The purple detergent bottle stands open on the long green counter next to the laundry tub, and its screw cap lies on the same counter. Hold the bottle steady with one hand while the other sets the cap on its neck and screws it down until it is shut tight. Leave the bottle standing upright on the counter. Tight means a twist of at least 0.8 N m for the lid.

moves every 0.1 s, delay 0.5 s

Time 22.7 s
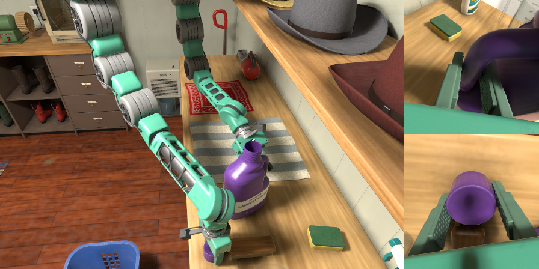C541 R503695343500600500458500591057e446613417 L550660388543540419412500453024e488632528

R495455509487491493500 L493500500
R499457509486491493500 L493500500
R503455510486491493500 L493500499
R506454512486490493500 L493500499
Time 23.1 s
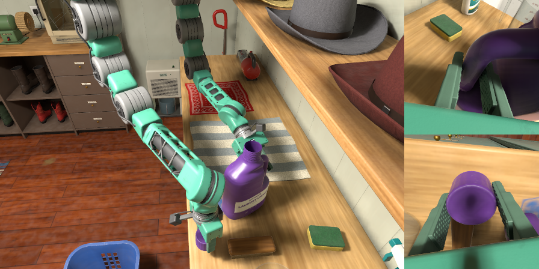C541 R497678346502600497457503590057e438615425 L549660388543540419412500453024e488632528

R508453514487490494500 L493500499
R512453517489489496500 L493500499
R516452519491488498500 L492500499
R520453521493488500500 L493500499
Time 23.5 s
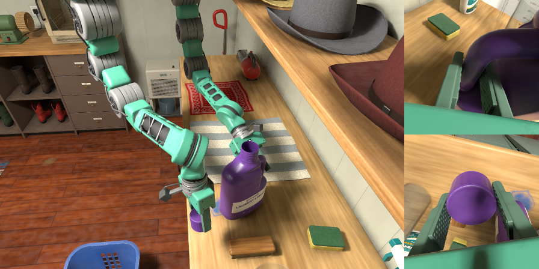C541 R495660349513597480448524582057e430618437 L547660388543540419412500453024e487633528

R524456523497487502500 L493500499
R527461524501487504500 L493500499
R529465524504486506500 L493500499
R529472524508486507500 L494500500
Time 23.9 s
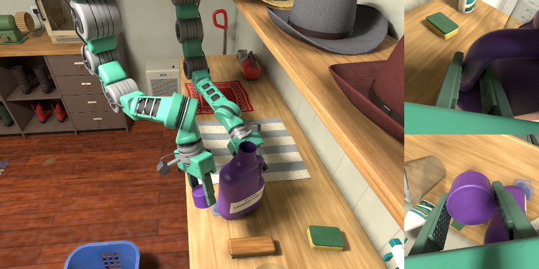C541 R499641355524591467440541568057e427617444 L545660388543540419412500453024e487633529

R529478522510486508500 L494499499
R527484519509488507500 L493500499
R526490515506493504500 L494499499
R520495510503497501500 L495499499
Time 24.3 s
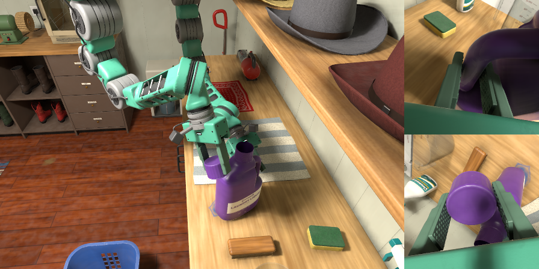C541 R509624364527591468427541555057e433611441 L543660388543540419412500453024e486633529

R511499505
hold
R499500500500500500500
R499500499
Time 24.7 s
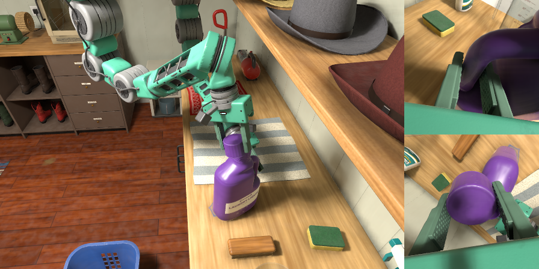C541 R520616373522596483415527545057e443600435 L541660388543540419412500453024e486633529

hold
R499501501
R497505512501503500500
R494510523501505499500
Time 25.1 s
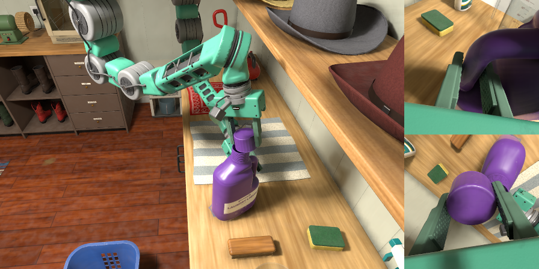C541 R524615375522596485414526544057e445599435 L541660388543540419412500453024e485633529

R493514529502506499500
R493516528502506499500
R496516519
R498515508
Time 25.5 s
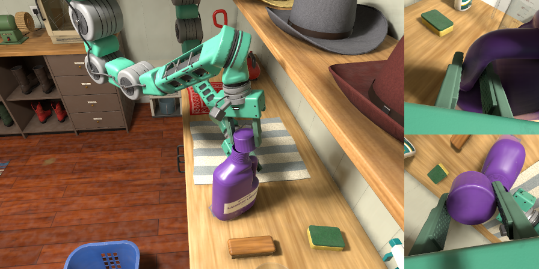C541 R524615375522597485414526544057e444600435 L541660388543540419412500453024e485633529

R501513501
R501511499500501500500
R502508498
R503504497500500500500
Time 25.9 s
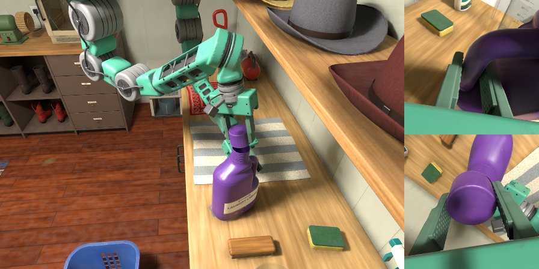C541 R522620386522596485419526552057e438605442 L541660388543540419412500453024e485633529

R504503497500500501500
R504503497501500502500
R503503498504500505500
R502503498506500509500
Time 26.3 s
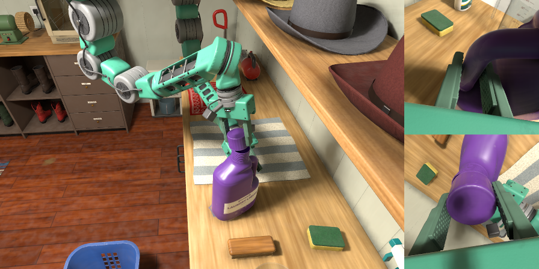C541 R522625387522597486419526553057e438608442 L541660388543540419412500453024e485633529

R502502498507500511500
R502502499507500511500
R501503500506500509500
R500505500505499506500e508483494 Le500501501
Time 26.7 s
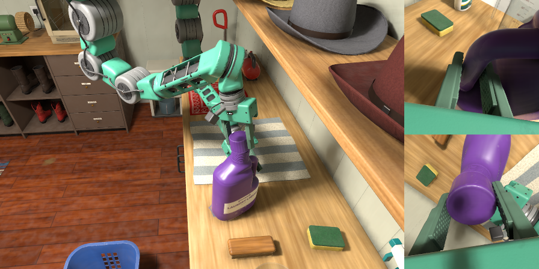C541 R523627386518598488418522553057e440606440 L541660388543540419412500453024e485633529

R500504501503499503500
R500502500
hold
hold
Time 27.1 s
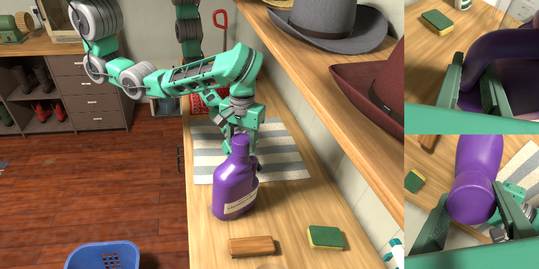C541 R524628385504600497417505555057e448597436 L541660388543540419412500452024e485633529

R500503500
R500509500
R499513500
R499512500
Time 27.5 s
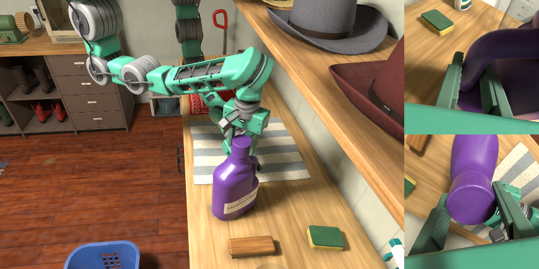C541 R523629386500600500416500554057e448594435 L541660388543540419412500453024e485633529

R500509500500504500500
R500507500500510500500
R500504500500522500500
R500504501500536500500
R500504500500546500500
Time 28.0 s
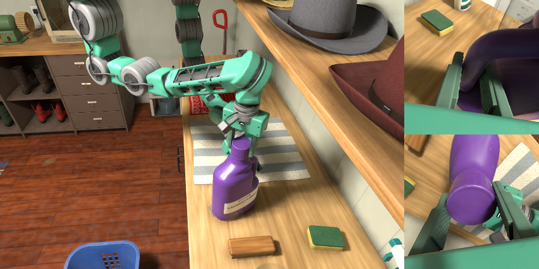C541 R523633386500600500416500554057e448597436 L541660388543540419412500453024e485633529

R500504501500550500500
R500503501500551500500
R500503501500551500500
R500503501501550500500
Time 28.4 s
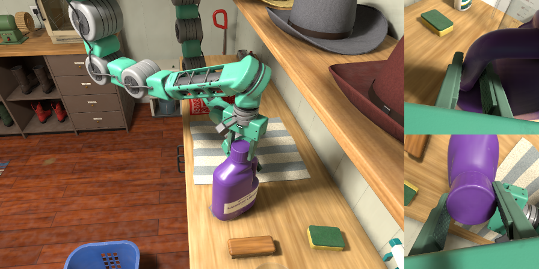C541 R523634386500600500429500570057e448599435 L541660388543540419412500453024e485633529

R500503501501551500500
R500503501500550500500
R500503501500550500500
R500503501501551500500
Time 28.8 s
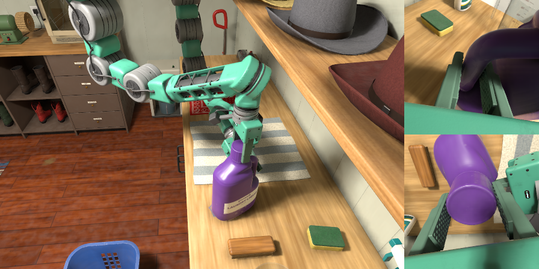C541 R523634385500600500488500599057e449603435 L541660388543540419412500453024e485633529

R500503501501552499500
R500503501500550499500
R500503501500551500500
R500503501500551499500
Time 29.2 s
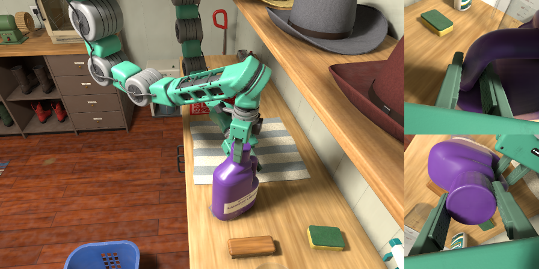C541 R523635385500600499554501584057e450606434 L541660388543540419412500453024e485633529

R500502501500550499500
R501502501500551499500
R501502501500551499500
R501502501500551499500
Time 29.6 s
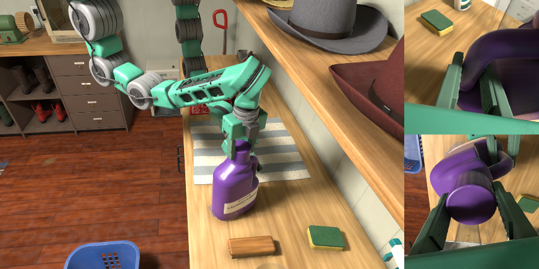C541 R523635385500600500595501530057e451608434 L541660388543540419412500453024e485633529

R501502501500551499500
R501502501500551499500
R501502501500550499500
R501502501500550499500
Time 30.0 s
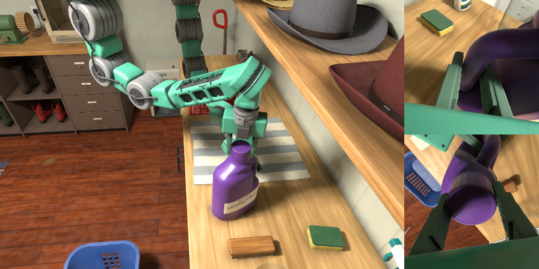C541 R523635385499600500593501462057e451608434 L541660388543540419412500453024e485633529

R501502501500550499500
R501502501500546499500
R501502501500534499500
R501502501500523499500
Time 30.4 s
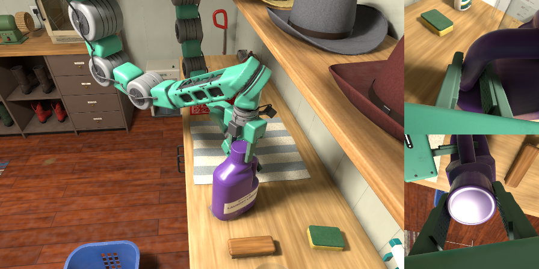C541 R523635385499600500547500412057e451608434 L541660388543540419412500453024e485633529

R501502500499518500500
R501502500499518500500 L499499500
R501502500499518499500
R501503500499517499500
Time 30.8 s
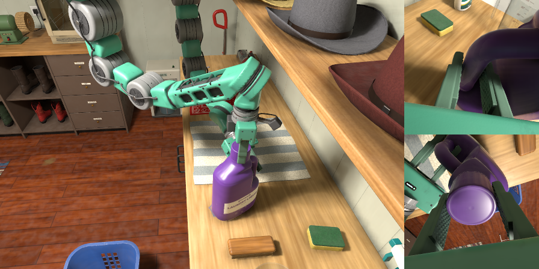C541 R523635386500600500485500401057e450608434 L541660388543540419412500453024e485633529

R501502500499514500500
R500500500500498500500 L499500500500500500500
R499500500
hold
